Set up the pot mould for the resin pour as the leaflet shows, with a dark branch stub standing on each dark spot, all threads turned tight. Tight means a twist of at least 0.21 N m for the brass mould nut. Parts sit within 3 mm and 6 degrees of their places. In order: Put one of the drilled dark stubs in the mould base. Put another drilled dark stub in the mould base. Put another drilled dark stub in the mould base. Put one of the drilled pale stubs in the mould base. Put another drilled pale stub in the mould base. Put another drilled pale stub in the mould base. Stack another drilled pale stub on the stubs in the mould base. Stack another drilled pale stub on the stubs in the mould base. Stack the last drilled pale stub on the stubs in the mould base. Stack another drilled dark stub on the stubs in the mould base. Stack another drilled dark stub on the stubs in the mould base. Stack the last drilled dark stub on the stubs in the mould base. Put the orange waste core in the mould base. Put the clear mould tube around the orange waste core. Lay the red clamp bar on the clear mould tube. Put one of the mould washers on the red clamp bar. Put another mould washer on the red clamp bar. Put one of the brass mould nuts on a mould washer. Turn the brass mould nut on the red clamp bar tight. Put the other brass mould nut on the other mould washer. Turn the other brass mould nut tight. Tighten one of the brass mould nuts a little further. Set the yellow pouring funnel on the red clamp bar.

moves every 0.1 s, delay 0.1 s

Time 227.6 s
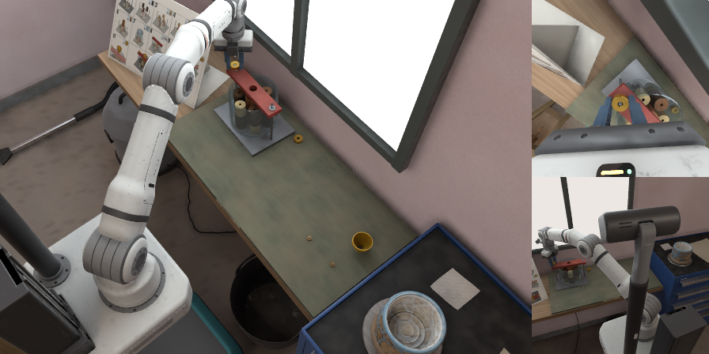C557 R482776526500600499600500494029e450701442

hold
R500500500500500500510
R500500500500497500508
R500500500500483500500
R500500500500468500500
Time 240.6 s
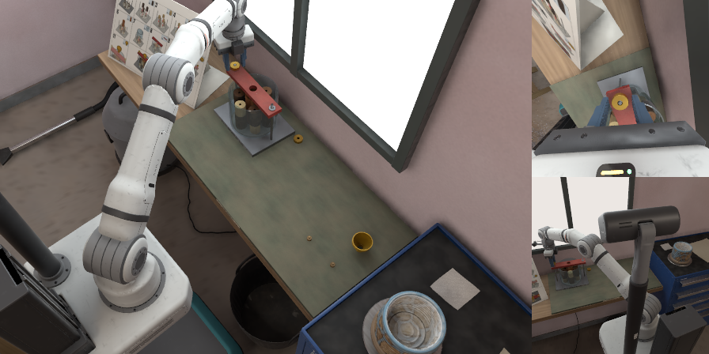C557 R482775527500600499593500536041e450700441

R519452478499484499500
R524452467498476499500
R527457458498468498500
R530464452497463498500
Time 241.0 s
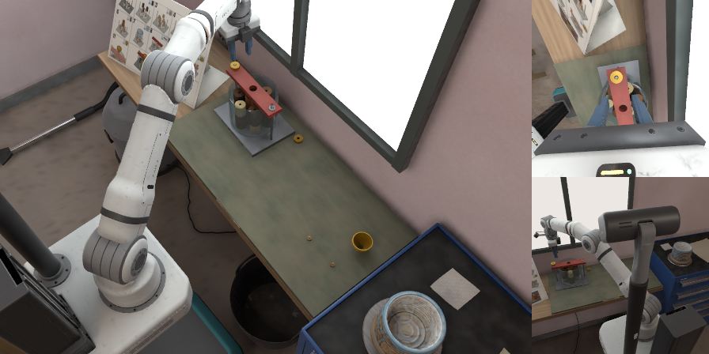C557 R488757519501600498584500554041e451692435

R532474450497459497500
R532484451497457496500
R532493454498456496500
R530500458499455496500
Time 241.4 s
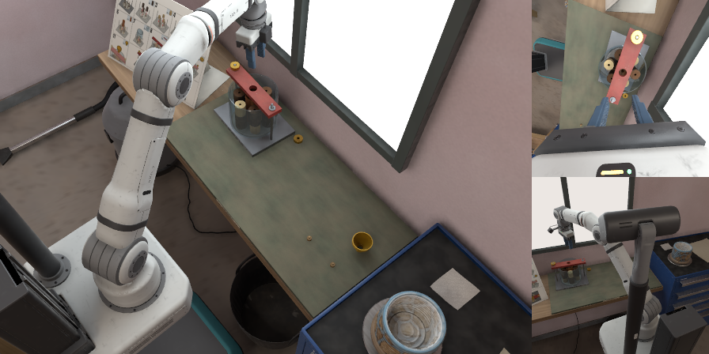C557 R500746499506600496544501590041e453678420

R530508464499455496500
R529514470499455496500
R528521475500456496500
R527527480501456496500
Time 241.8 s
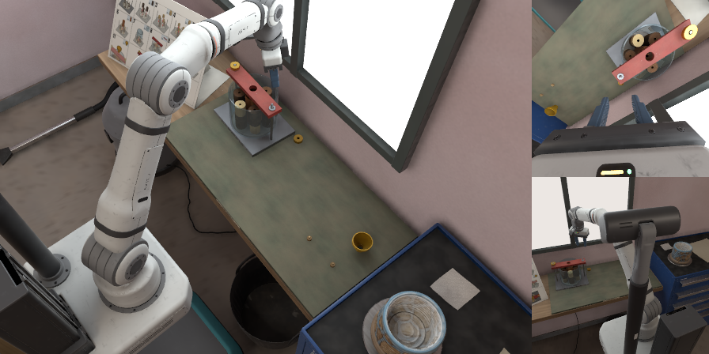C557 R511748486512599500491501600041e454671409

R526534485502455496500
R525539491503455496500
R523547497503455497500
R521553502503456498500
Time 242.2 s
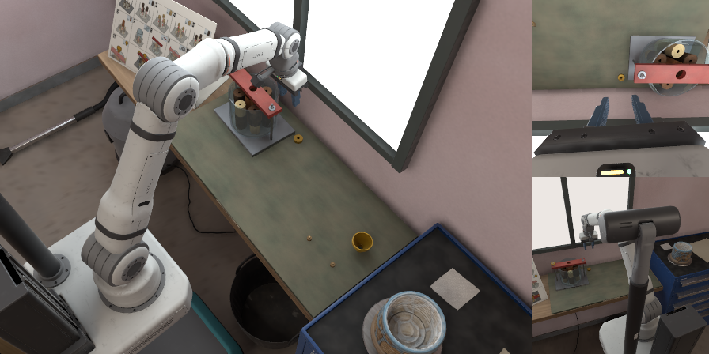C557 R522761478513598512430501571041e459671405

R518559506503458498500
R514561510504461498500
R509557511504467499500
R505550510503475499500
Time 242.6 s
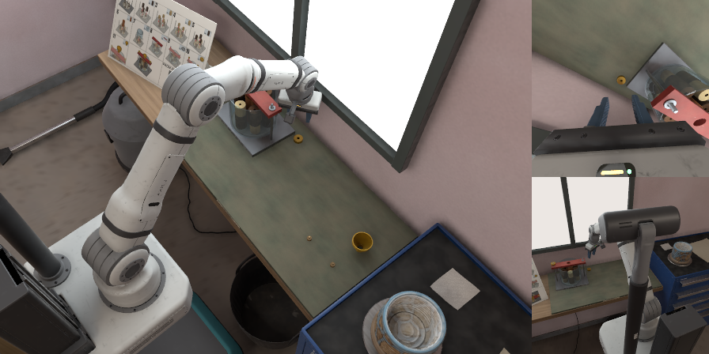C557 R530784480505598522402500521041e470680410

R502539507502483500500
R500527505501489500500
R499515503501494500500
hold
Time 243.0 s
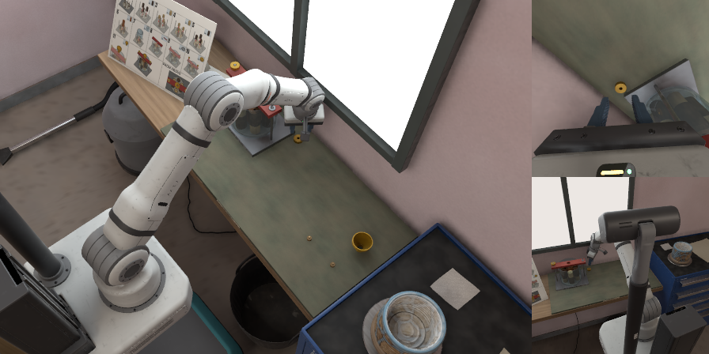C557 R531800483498597525400499495041e478691416

hold
hold
hold
hold
hold
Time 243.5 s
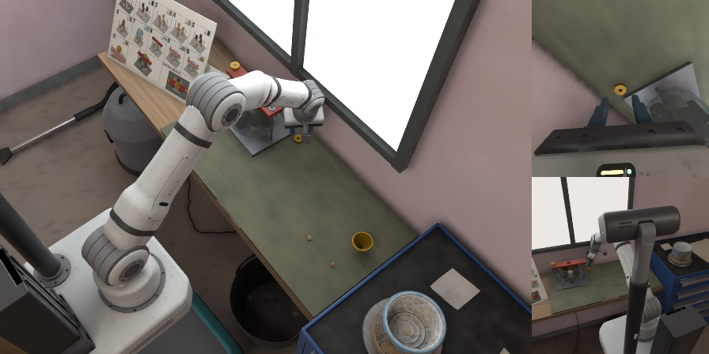C557 R531802483498597525400500492041e478691416

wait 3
R500510503
R500520506499499500500
R499529508
R499530508
R499526506
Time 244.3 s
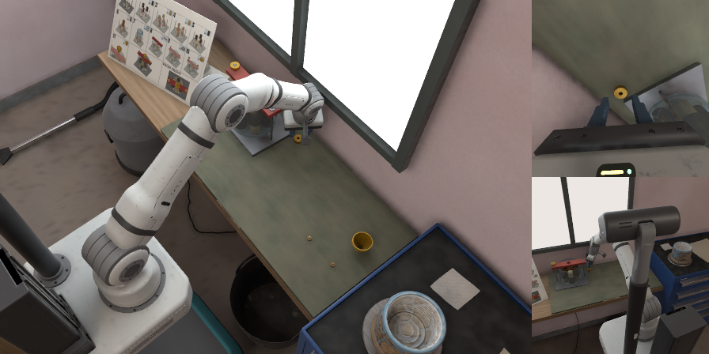C557 R531809485497597524400500491041e480696419

R500519505
R500511503
R499506502
hold
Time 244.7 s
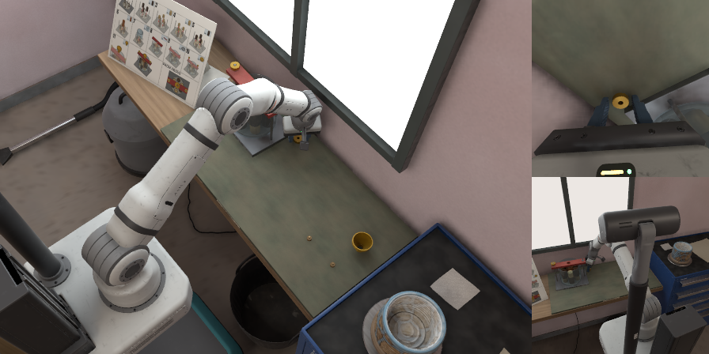C557 R531818487497597524400499491041e482702422

hold
hold
R500500499500500500495
hold
hold
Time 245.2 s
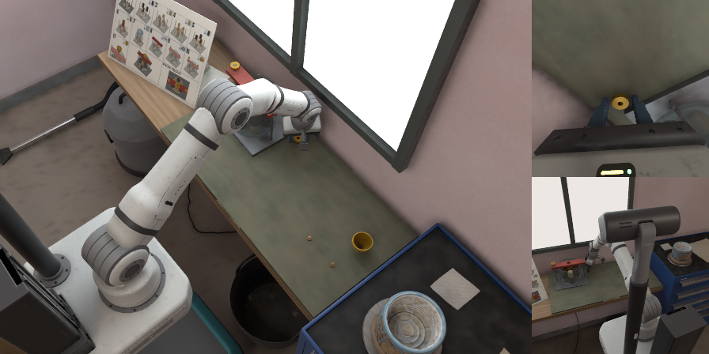C557 R530818488497597524400500491041e482702423

R500499500500500500495
hold
R500499500500500499495
hold
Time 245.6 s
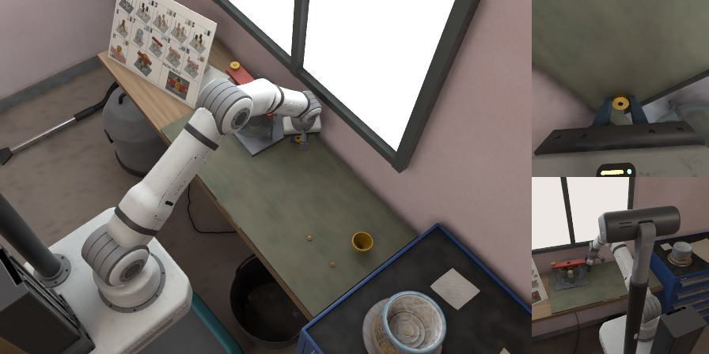C557 R531818488497597524400499491031e482702423

hold
R500498500
R501490499500499501495
R502478497500495500500
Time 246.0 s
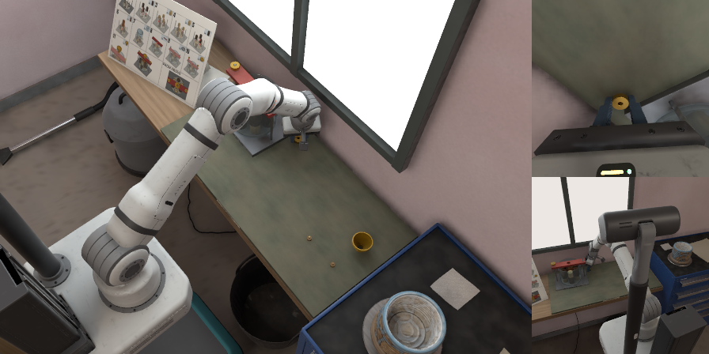C557 R531818488498597524400500491029e481702423

R500462488500485500500
R495451478500474500500
R486443473500464501500
R478441476500459500500
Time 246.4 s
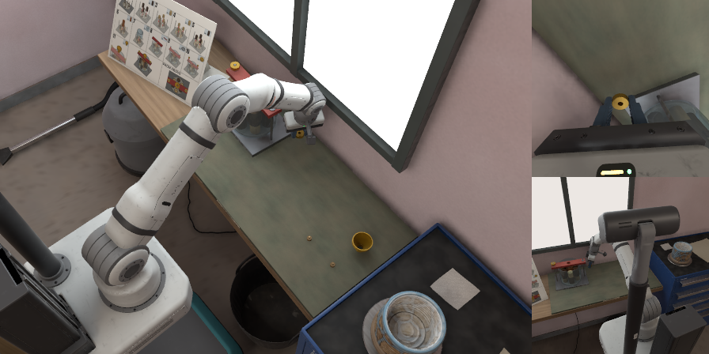C557 R530805483493597524404500472029e480694417

R472439485500456500500
R470438494500455500500
R470439506499455501500
R471444515499456500500
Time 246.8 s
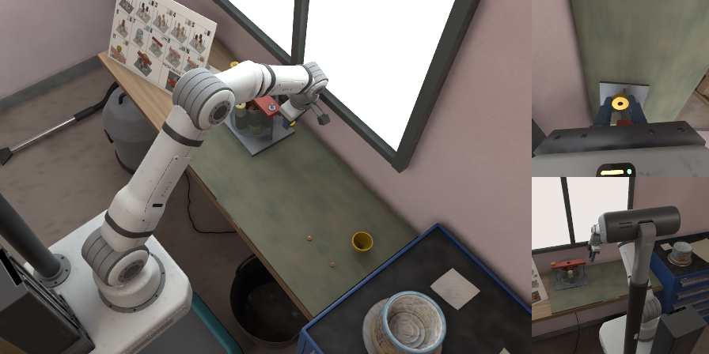C557 R521781477481597516435500424029e472682410

R476456522499461500500
R480470522500468500500
R487489516500478501500
R492501509500487501500
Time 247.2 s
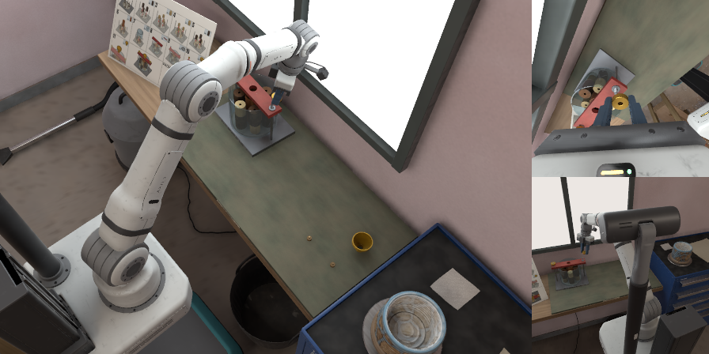C557 R512764483476597504479499402029e467681414

R497505503
R499502501500498500500
hold
hold
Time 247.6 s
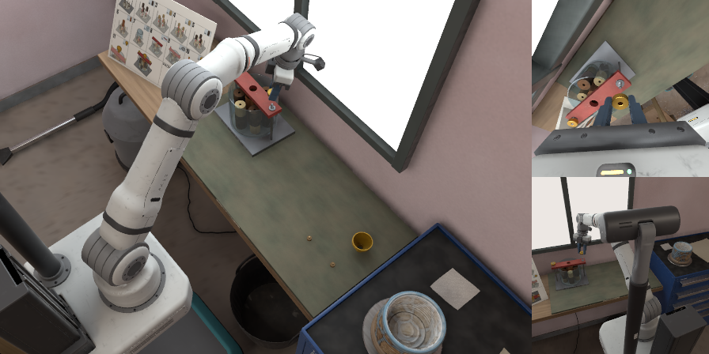C557 R509763486475597500496499400029e467683417

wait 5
R499506500
R499513499
R499519499
R500519500501501500500
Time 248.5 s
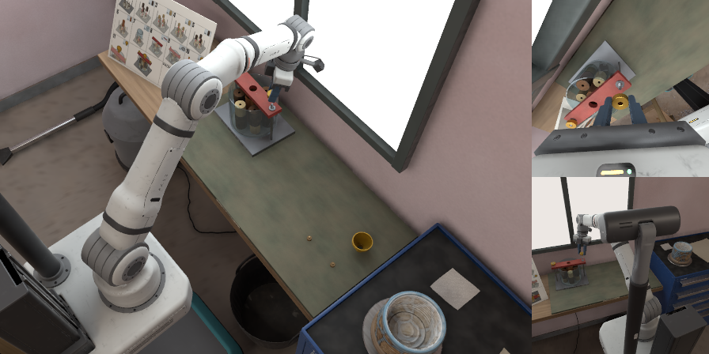C557 R509765486475597500496499400029e467683417

R500515500
R500511500
R500509500
R500509500
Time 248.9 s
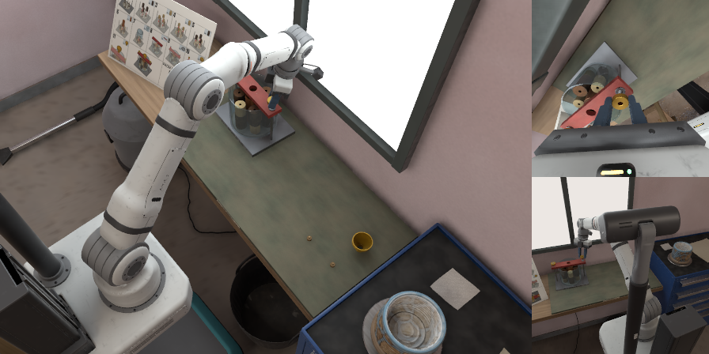C557 R509772486475597501495500400029e468685418

R500507500
R500504499
R500501500
hold
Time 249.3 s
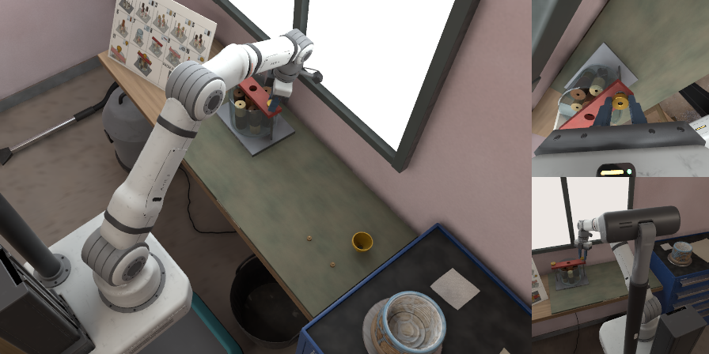C557 R509775486475597501495500400028e468686419

hold
R500500500
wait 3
R500500500500500500510
R500500500500500500509
hold
hold
R500500500500497498500
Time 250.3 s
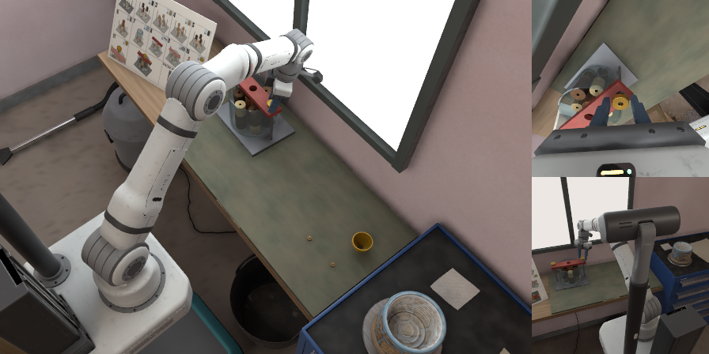C557 R509775486475597501495500400037e468686419

R500500500500489494500
R500500500500481490500
R500500500501475488500
R501501499503473487500
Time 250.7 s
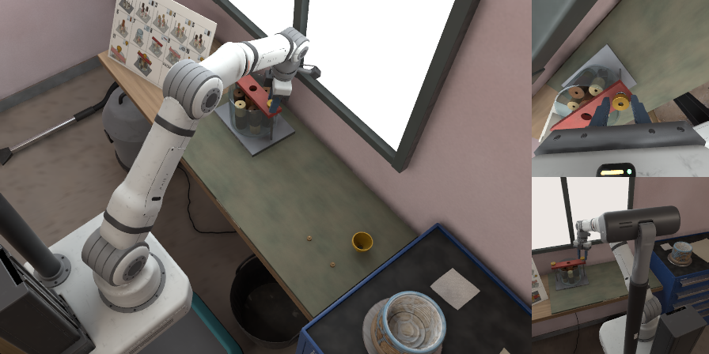C557 R509775486481598498509500400037e466685419

R501501499504474488500
R500500499504480490500
R500500500502489494500
hold
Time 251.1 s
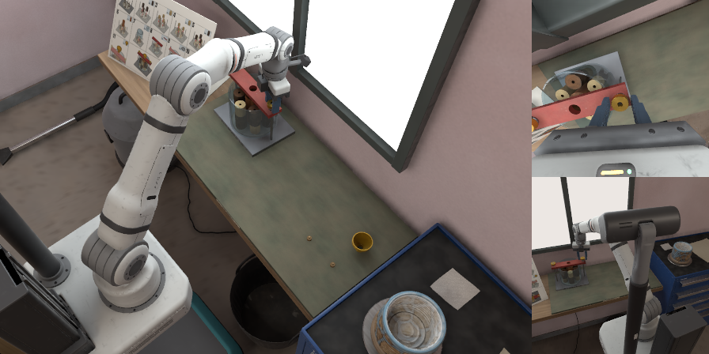C557 R509776486498600499541500409037e461680417

hold
hold
R500499500500501500483
R500499500500504500500
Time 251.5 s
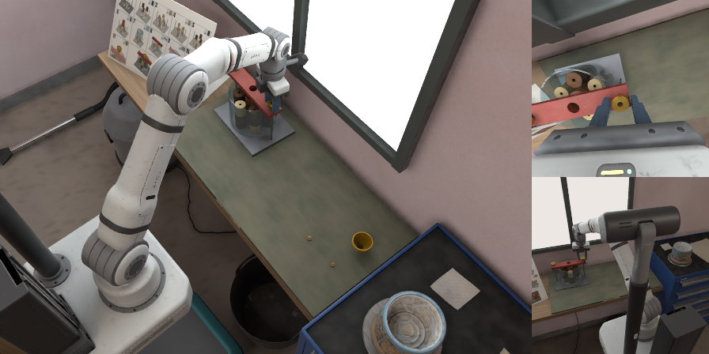C557 R509776486500600499544499410037e460679417

R500500500500518500500
R500500500500534500500
R499500500500550500500
R499500500500559500500
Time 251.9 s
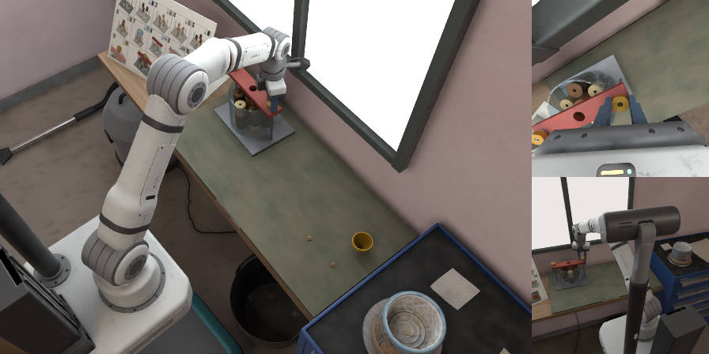C557 R509776486500600499523499403029e460679417

R499500500500563500500
R499500500500564500500
R499500500500564500500
R499500500500564500500
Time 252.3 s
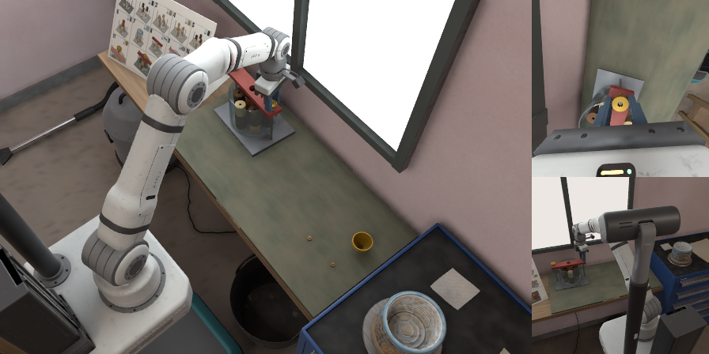C557 R509776486500600499434499425029e460679417

R500500500500564500500
R500500500500565500500
R500500500500565500500
R500500500500565500500
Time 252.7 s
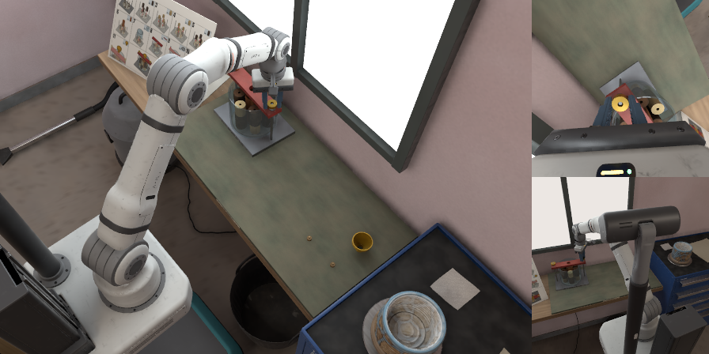C557 R509776486500600499400500504029e460680417

R500500500500564500500
R500500500500564500500
R500500500500564500500
R500500500500565500500
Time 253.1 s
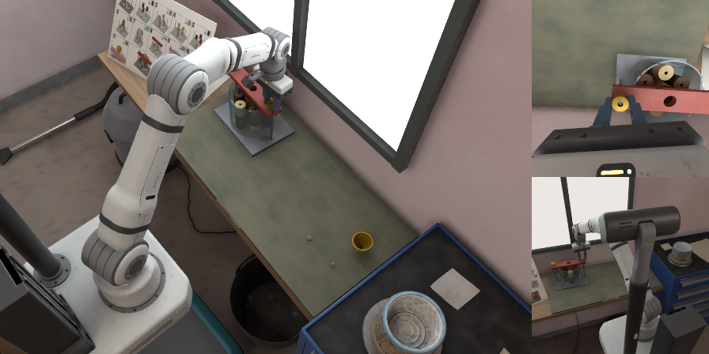C557 R509776486500600499439501579029e460680417

R500500500500565500500
R500500500500565500500
R500500500500564500500
R500500500500564500500
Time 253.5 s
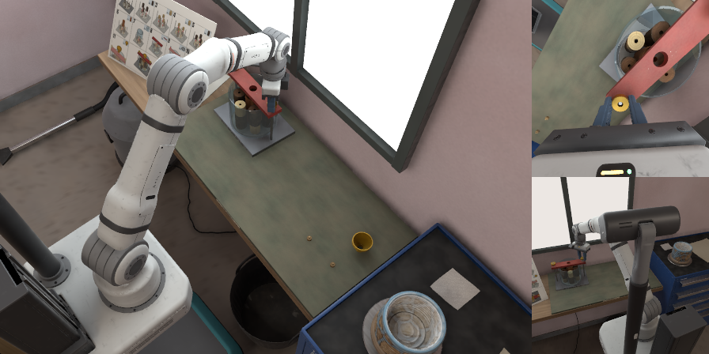C557 R509776486500600499524501597029e460680417

R500500500500564500500
R500500500500564500500
R500500500500565500500
R500500500500564500500
